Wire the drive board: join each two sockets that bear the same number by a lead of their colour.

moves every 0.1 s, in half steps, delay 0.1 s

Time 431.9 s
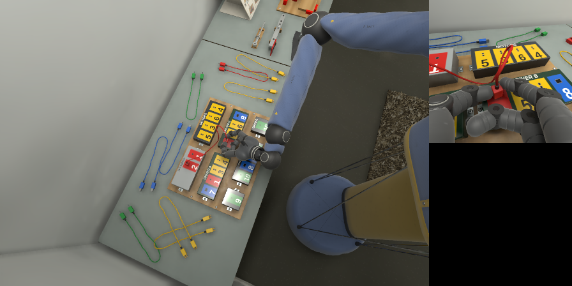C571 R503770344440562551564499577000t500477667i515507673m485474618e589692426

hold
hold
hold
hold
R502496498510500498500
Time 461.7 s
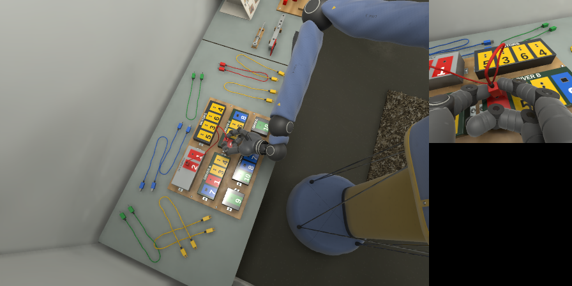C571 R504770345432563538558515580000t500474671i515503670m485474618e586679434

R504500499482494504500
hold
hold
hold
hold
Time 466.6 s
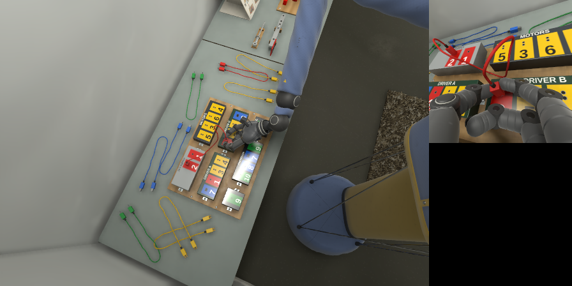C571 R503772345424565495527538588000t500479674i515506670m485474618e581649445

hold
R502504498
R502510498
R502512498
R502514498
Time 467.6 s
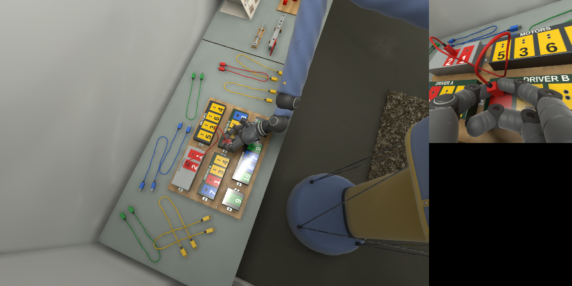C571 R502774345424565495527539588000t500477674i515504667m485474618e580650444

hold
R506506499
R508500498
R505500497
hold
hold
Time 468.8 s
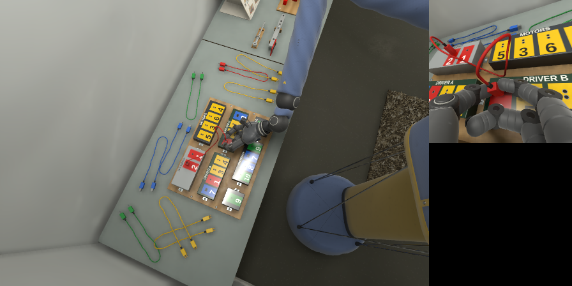C571 R503774345424565495527539588000t500477674i515504668m485474618e580650444

hold
hold
hold
R504502501495500503500
R504502501491500506500
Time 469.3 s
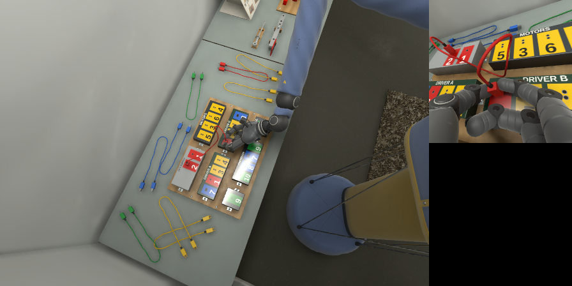C571 R503774345424565494527539588000t500477674i515504668m485474618e581650445

R502502502489500508500
R502502500489500508500
R502500500
hold
hold
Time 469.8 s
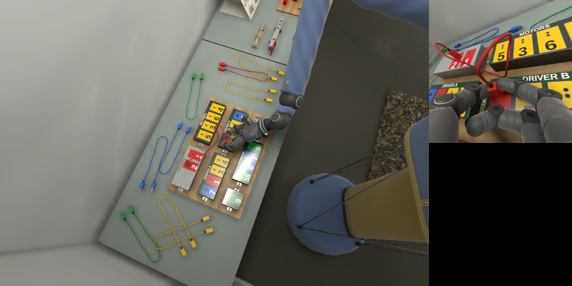C571 R503774345421560489525547585000t500477674i515504668m485474618e583652446

R502504498
R502508498
R500512500
R500516500
R500522498
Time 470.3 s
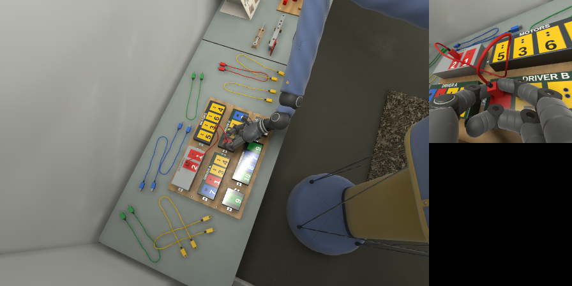C571 R503774345421561490525547585000t500476674i515504668m485474618e583652446

R500524498
R500524498
hold
R498522498497500505500
hold
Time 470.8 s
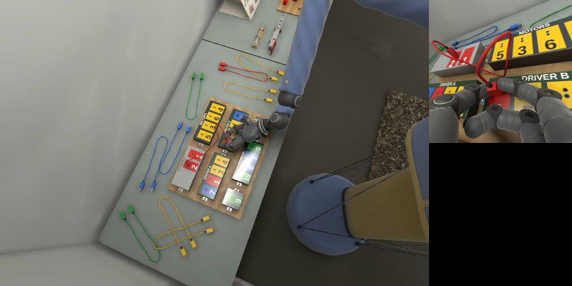C571 R503774345423562490526545585000t500476674i515503668m485473617e583651446

hold
R502510498
R502500498e499510496
R502498498
hold
hold
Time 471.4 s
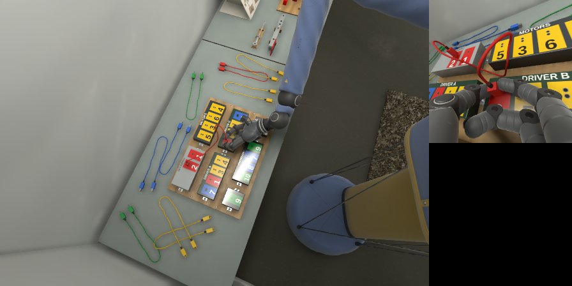C571 R503774345422562489525546585000t500476674i515504668m485473617e583651446

R502496498
R502494498
Ri500478487
hold
hold
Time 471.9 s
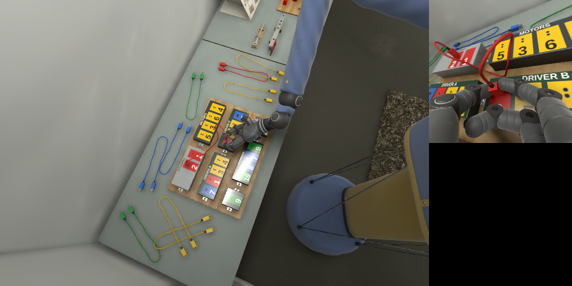C571 R503774345422561489525547585000t500477674i515505669m485473617e583651446

R502498498t500512495i500486492
R502500498
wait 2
Rt500491502i500508504
Rt500492502
Rt500493501i500508504
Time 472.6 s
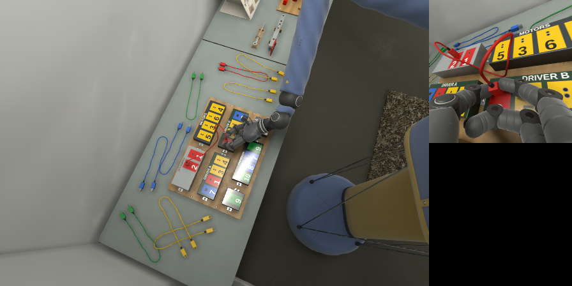C571 R503774345421561489525547585000t500476675i515506670m485473617e583651446

Ri500508503
Ri500507502
hold
Ri500506501
Ri500506500
hold
Ri500506501
Ri500508502
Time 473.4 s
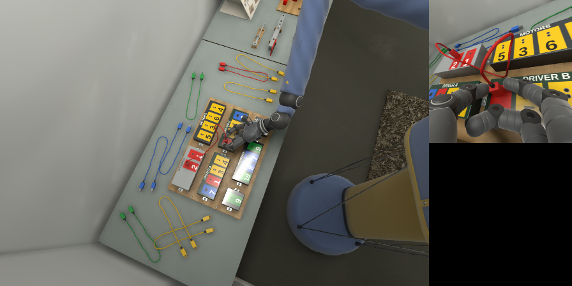C571 R503774345421560489525547585002t500469676i515514672m485474618e583652446

Ri500509503
R506500499i500505501
R518490500
R537476501i500505501
R562456504i500502501e554498536
R579438508500498500500i500498500e580492551
R575422509503486493500i500498500
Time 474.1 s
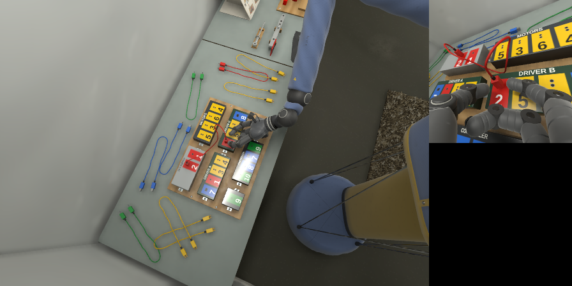C571 R512768346421561489525547585005t500469676i515519673m485474618e588651449

R561412508503476487500i500498500
R541422510502472481500i500498500
R528440519501472477500
R520454527503474475500i500498500
R519460531505476473500i500498500e551430528
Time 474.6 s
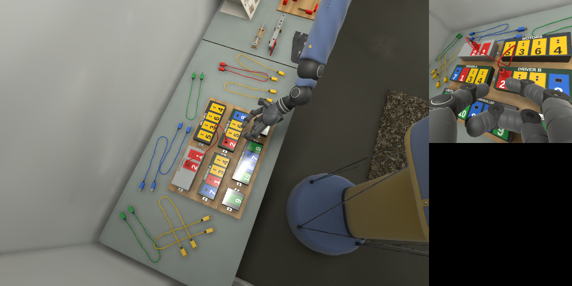C571 R524750350433570476513543589003t500469676i515516673m485474618e607633464

R520468539505478466500e541444520
R526480546508480462500i500498500e523452514
R527484552509482455500
R528488556514486448500
R528490558517490441500
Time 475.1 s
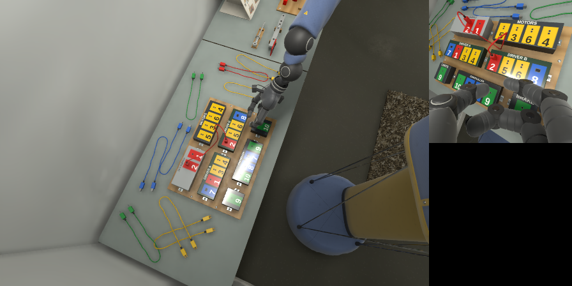C571 R530744361462588471508534594002t500469676i515514673m485474618e615619469

R528494558520496439500
R530494555522502438500i500500501e399456455
R529494553524508440500e391460447
R529496553527514443500e390468439
R529500553528518445500i500500501
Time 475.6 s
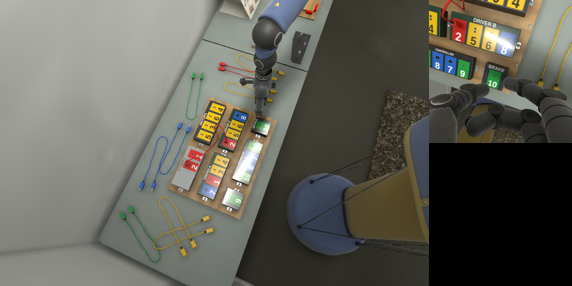C571 R539744377510599487520511597002t500469676i515514674m485474618e596608460

R529500551530520447500i500501501e395482434
R534506554530524449500e397494425
R532508557531526453500i500501501e411502432
R535514560532528455500i500501501e417506435
R534518556529524463500i500501501e426504438
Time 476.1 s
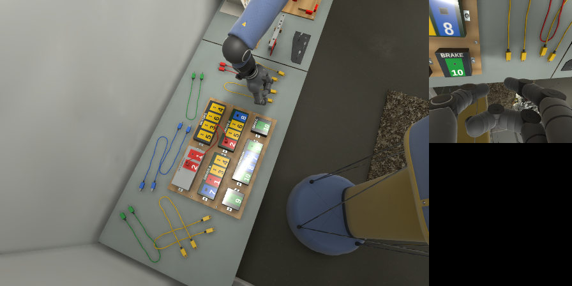C571 R547746392549587504536476590003t500469676i515515675m485474618e574605445

R528518547521518475500i500501501e447508452
R521516531513510485500i500501501e470516473
R511508514i500501501
Ri500501501
R504498499502500500500i500501501
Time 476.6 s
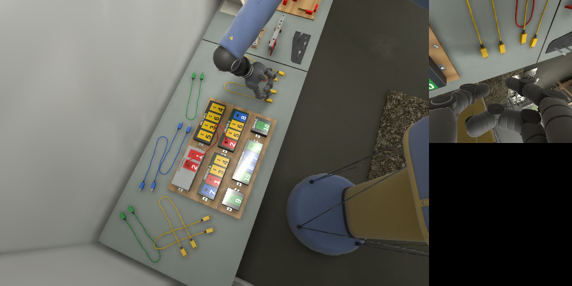C571 R552750401563577508541458581004t500469676i515517677m485474618e564606436

Ri500501501
Rt500497500i500501501
hold
hold
hold
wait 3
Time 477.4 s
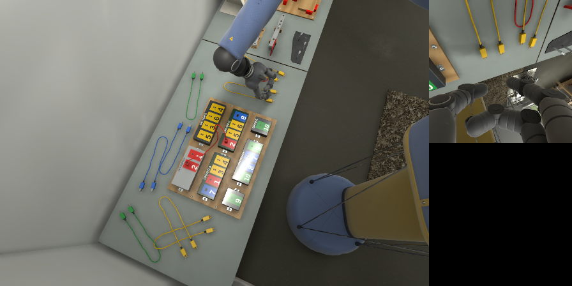C571 R552750401564577508541457581008t500465676i515518678m485474618e564607436

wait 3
Rt500497500
Rt500500499
hold
hold
Rt500502499
hold
Rt500502499
hold
Rt500502499
hold
Rt500502499
hold
Rt500498500
Rt500502499
hold
hold
Rt500502499
hold
Rt500502499
hold
hold
Rt500501499
Rt500501499
hold
Rt500501499
R502502498t500501499
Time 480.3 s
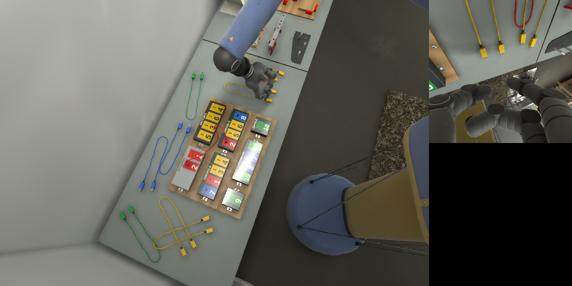C571 R552750401564577508541457581000t500474670i515518678m485474618e564607436

R504528499500504500500t500501499
R506558501500508500500t500502499
R507578503500510500500
R504582501500510500500
R502568500t500501499
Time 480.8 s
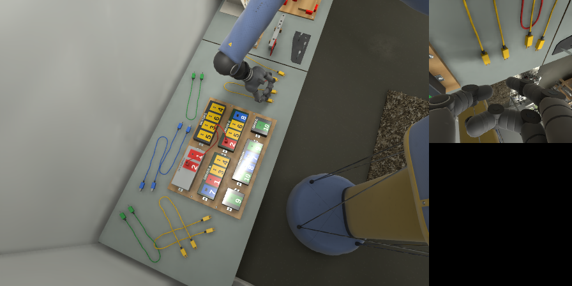C571 R553761401564576505544457579000t500476669i515518678m485474618e562614435

R504554497500502502500
R504538497t500501499
R502528498t500501499
R502516498t500501499
Rt500501499
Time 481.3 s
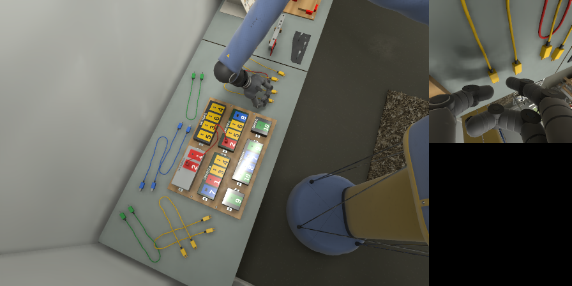C571 R553775402565576504546457578000t500478667i515518678m485474618e560624432

Rt500501499
Rt500501499
hold
R505504497
R507512494500502502500
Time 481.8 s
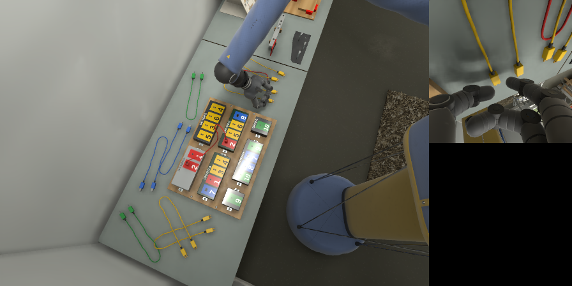C571 R553776402564577504546457578000t500479666i515518678m485474618e560625432

R509518494e494514493
R509516496
R508512498
R504508501
R502504502
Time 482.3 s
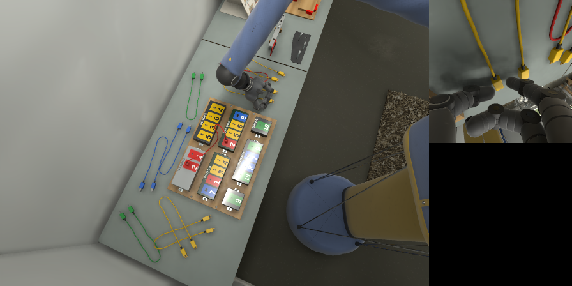C571 R555780401564577503547457577000t500479666i515518678m485474618e560627431

R502500502
hold
hold
hold
R504496497500502500500
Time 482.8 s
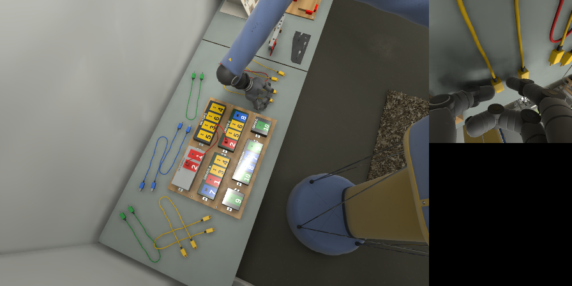C571 R555781402564577503547458577000t500479666i515518678m485474618e560627431

R504494499500504500500
hold
hold
hold
Ri500496499
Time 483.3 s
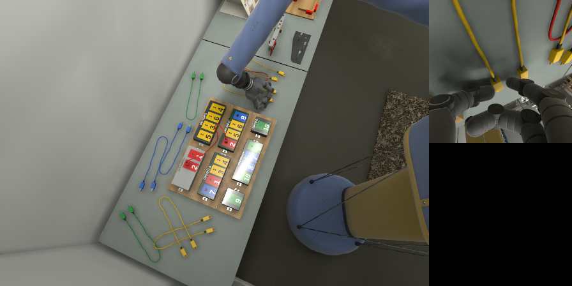C571 R555781402564577502549458576000t500479666i515518678m485474618e561627432

Ri500495498
hold
Ri500495498
Ri500495498
hold
Ri500496498
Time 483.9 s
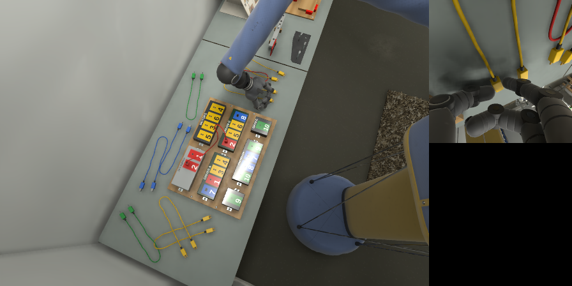C571 R555781402564577502549458576000t500479666i515511676m485474618e561627432

Ri500496498
Rt500501499i500496498
hold
hold
R502500498t500502499
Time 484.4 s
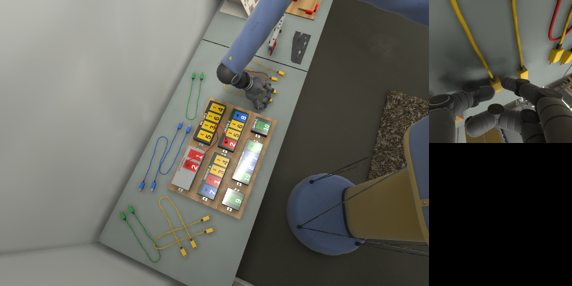C571 R555781402564577502549458576000t500479666i515510674m485474618e561627432

R504502497
R504504497t500503499
R502504498
hold
hold
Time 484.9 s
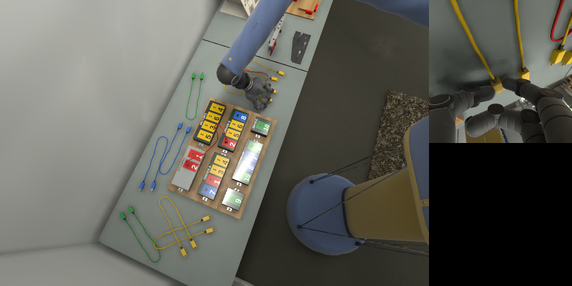C571 R555782402564577502549458576000t500480665i515511675m485474618e561628432

Rt500500501
hold
R504498499t500499500
R504486499500502500500t500500499
R506470501500504500500
R512450510500510502500
R523442522498518502500t500503499
R533462534498520500500t500504499
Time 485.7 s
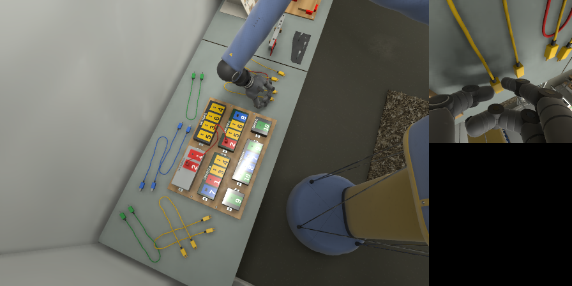C571 R556776403563577500552458575000t500479665i515510674m485474618e564624436

R539488541498518498500t500505499
R529510533
R516518517500506500500
R507512503
hold
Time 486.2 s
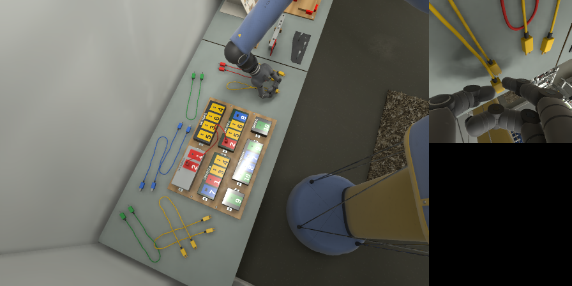C571 R562774411563577491561459568000t500480666i515511675m485474618e575623446

hold
hold
hold
R502500502498490500500
R503502505498482500500
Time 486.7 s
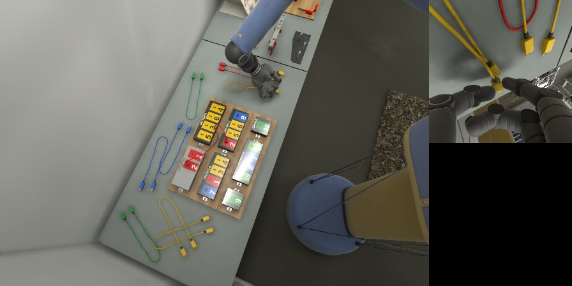C571 R563775411562578491561459568000t500481666i515511675m485474618e575623446

R504504507496478503500e476496482
R503502505496480503500e481498486
R503500504498486502500
hold
hold
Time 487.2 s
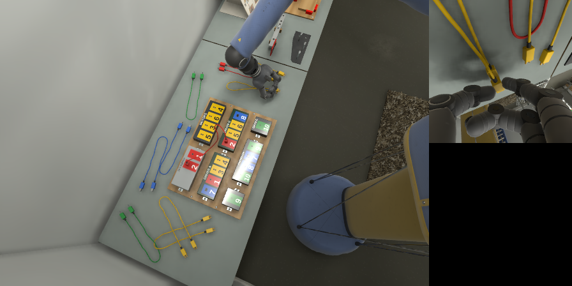C571 R563776413562578498550462578000t500481666i515511675m485474618e572622444

hold
R501502496500502500500
R499508496502504498500
R501510496505504497500
R501506496510502498500
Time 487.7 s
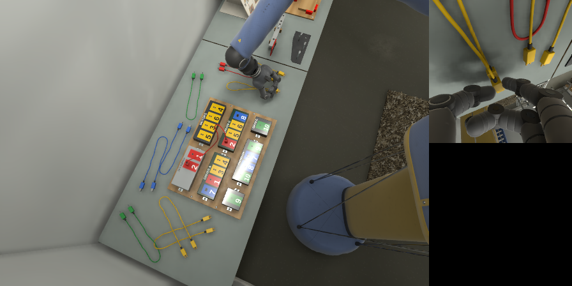C571 R563777413563578498551461577000t500481666i515511675m485474618e571623443

R501504496512500498500
R502506498512500498500
R502508498512500498500
R502508498512500498500
R504508497511500496500t500498501
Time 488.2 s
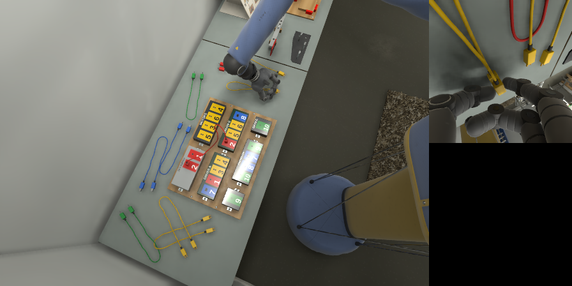C571 R563779413564576505550453573000t500482665i515512675m485474618e567625439

R504508497509500496500t500496501
R504508499508500498500i500495498
Rt500495503i500494498
Rt500497502
hold
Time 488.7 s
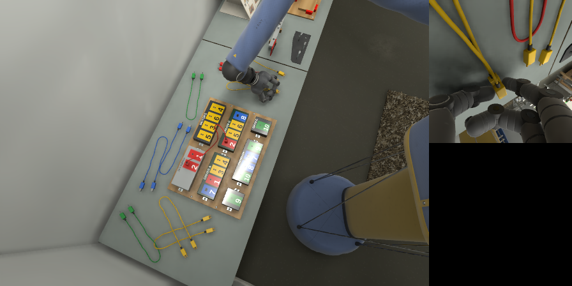C571 R563781413566575510549448569000t500480665i515511675m485474618e564627435

hold
R502492498t500498502
R502484498t500499502
R502478498t500501501i500496498
R504478497t500504499
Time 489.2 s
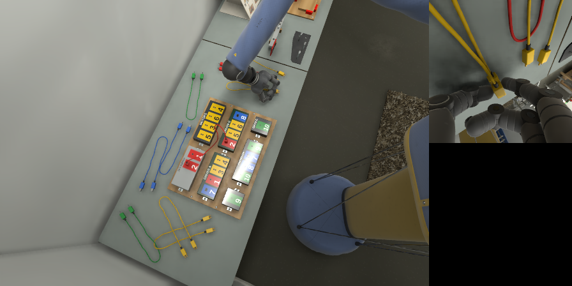C571 R563780413566575510549448569000t500477667i515510674m485474618e564627436

R504484497t500506497i500496498
Rt500505498
hold
hold
R502492498t500499501
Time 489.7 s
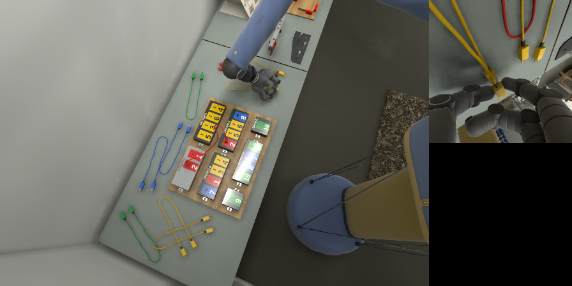C571 R563777413566575510549447569000t500480666i515510674m485474618e564625436

R502486498t500499500
R502482500t500499499i500495498
R502482500t500501497
Rt500502497
Rt500504496i500496498
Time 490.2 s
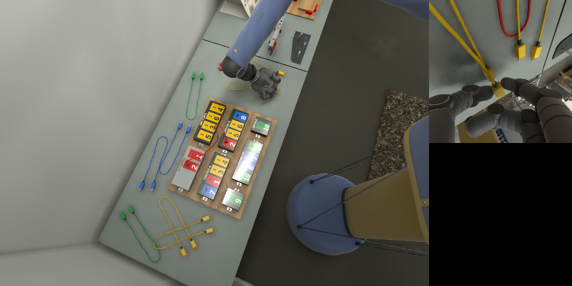C571 R563774413566575510549447569000t500478666i515509674m485474618e565623437

R504496497
hold
R502496498
hold
Rt500490506i500484492
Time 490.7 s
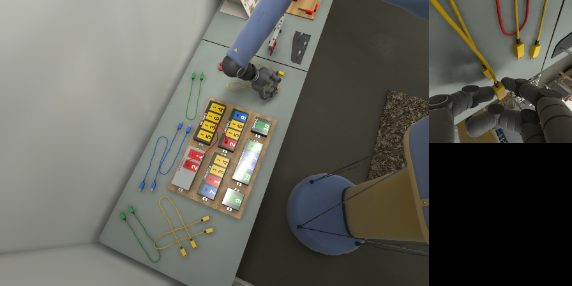C571 R563774413566575510549447569000t500480663i515509674m485474618e565623437

Rt500485507
Rt500483507
hold
Rt500503499i500493495
Rt500511497i500494496
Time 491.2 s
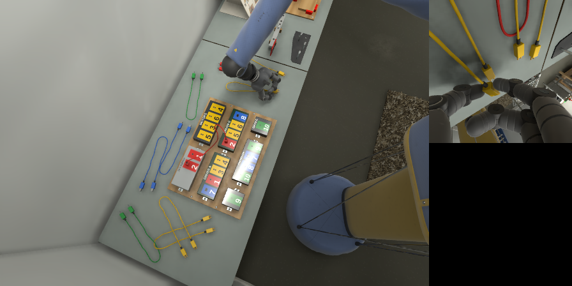C571 R563774413566575510549447569001t500462671i515496667m485474618e565623437

hold
hold
Rt500507498i500493496
hold
hold
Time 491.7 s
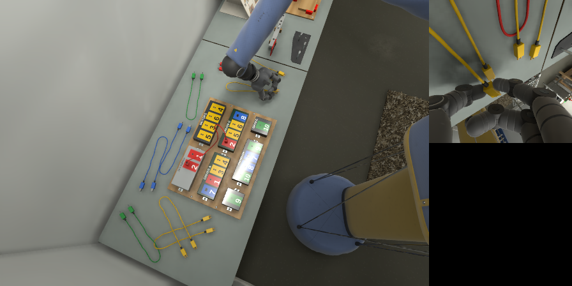C571 R563774413566575510549447569000t500466670i515496667m485474618e565623437

R504490497
R504482497
R502484498t500506498
hold
hold
hold
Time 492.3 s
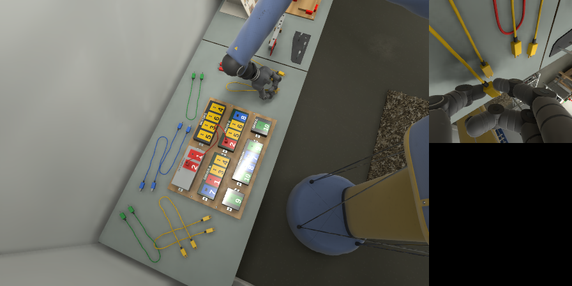C571 R563772413566575510549447569000t500466670i515496667m485474618e566622438

Rt500521498i500488489
Rt500523497i500487488
Rt500522497
Rt500517496i500482487
Rt500514496i500480486
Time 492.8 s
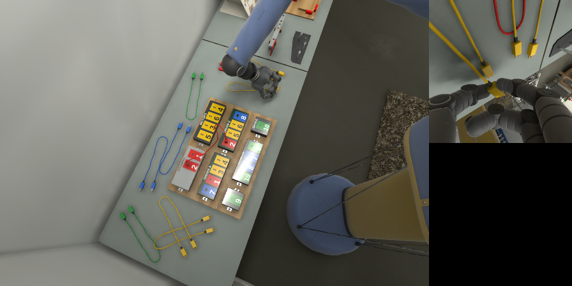C571 R563772413566575510549447569000t500474672i515502668m485474618e566622438

hold
hold
hold
hold
hold
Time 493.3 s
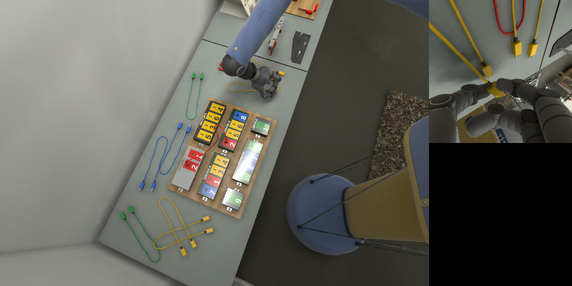C571 R563772413566575510549447569000t500473673i515502668m485474618e566622438

R504502501491506506500
R505506503482514514500
R508508509477518519500
R506506507475516519500
R505506505475516519500e592520563
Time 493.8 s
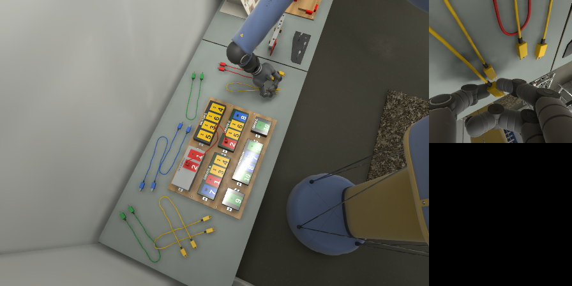C571 R563774414559580495560461570000t500473673i515501668m485474618e576621447

R505508505477518519500e605530562
R506510507477518519500e605534556
R506508507477518519500
R505508505477518519500
R505508503477518519500
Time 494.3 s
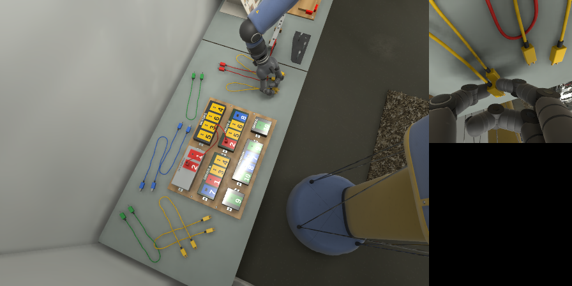C571 R563777415544585470574485566000t500473673i515501668m485474618e600626462

R505504503484512511500
hold
hold
R501498496500500502500
hold
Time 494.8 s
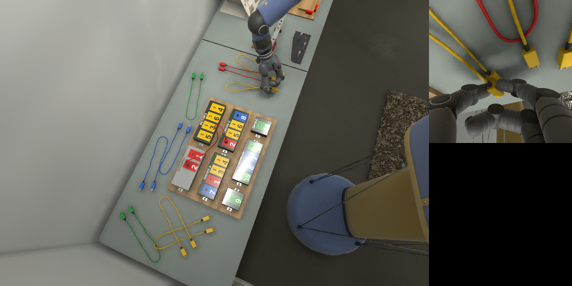C571 R563778415536584459579496561000t500473673i515501668m485474618e610627466

hold
R502500498502500500500
R501504496
R501506496502500500500
R501506496502502500500
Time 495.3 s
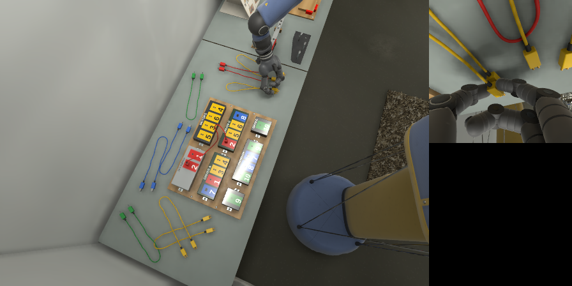C571 R563779415536585460579496561000t500473673i515501668m485474618e610627466

R499504496
R501502496502500502500
R502500498
hold
hold
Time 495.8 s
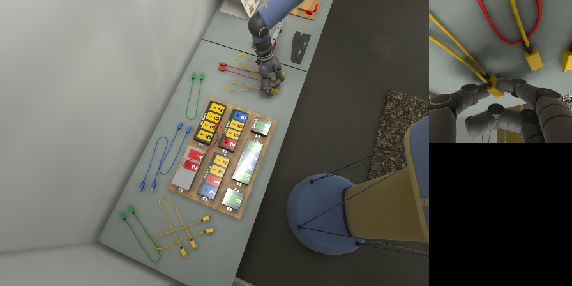C571 R563780415535585461579495561000t500473673i515501667m485474618e610628466

Rt500494500i500509508
Rt500495498i500512508
Ri500515508
Rt500498499i500513507
Rt500498500i500510505
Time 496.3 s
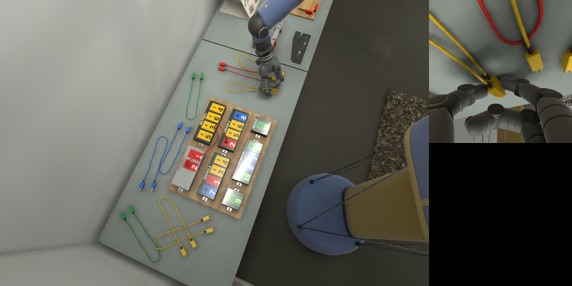C571 R563781415535585461579495561001t500468671i515510674m485474618e610628466

Ri500507505
Rt500499500i500505503
Ri500503502
Ri500502500
Ri500500499
Ri500500498
Ri500499498
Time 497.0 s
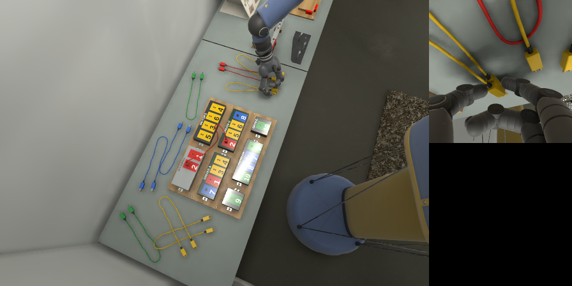C571 R563780415535585461579495561002t500467671i515510674m485474618e610628466

R502498498500498498500i500500499
R500496498501490494500
R498494498502482489500
R496494499503478487500i500500501e430516467
R498496498505478485500
